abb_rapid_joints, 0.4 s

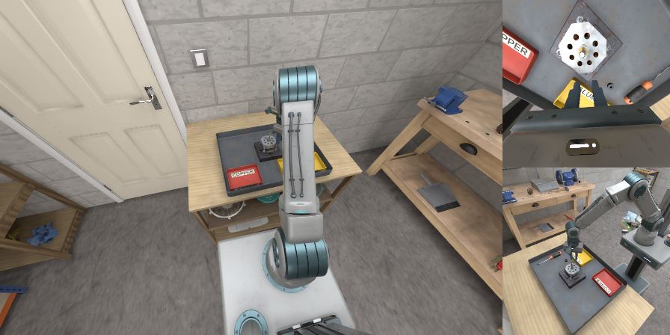R joints 7 43 -12 88 11 50 111, 613 -150 136, 0 0 -100, 72 -69 -1, 22. Torso joints 552. Base. Camera -3 135 756, 60 -13 -79, -21 -98 0
MoveAbsJ [7.1,42.9,-12.2,88.3,11.0,50.3,110.6], vmax, fine, tool0;
g_MoveTo 21.5;
Set_torso [552.4];
Set_base [0.0,0.0,0.0];

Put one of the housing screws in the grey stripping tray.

MoveAbsJ [7.1,43.3,-12.0,88.5,11.1,49.6,110.4], vmax, fine, tool0;
